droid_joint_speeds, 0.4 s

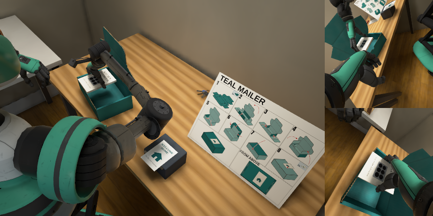R joints 72 25 -60 92 61 -81 12, 540 -7 124, -11 -10 -99, 70 69 -15, 96, tips -1 18 125, 21 132 105, 5 133 106, -12 133 103, -30 124 84. L joints 73 70 -64 102 113 -72 -55, 467 237 137, 0 -2 -100, -14 99 -2, 37, tips 15 -21 124, 21 -73 125, 4 -73 125, -13 -73 122, -28 -75 109. Torso joints 231. Base. Camera -212 -456 848, 67 14 -73, 21 -98 0

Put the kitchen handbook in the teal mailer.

[0.02, -0.06, -0.02, -0.07, -0.02, 0.00, 0.00, 0.11, 0.000, 0.000, 0.000, 0.000, 0.000, 0.000, 0.000, 0.000, 0.000, 0.000, 0.000, 0.000, 0.000, 0.000, 0.000, 0.00, 0.00, 0.00, -0.01, 0.00, 0.00, -0.01, 0.61, 0.000, 0.000, 0.000, 0.000, 0.000, 0.000, 0.000, 0.000, 0.000, 0.000, 0.000, 0.000, 0.000, 0.000, 0.000, 0.000, 0.000, 0.000, 0.000]
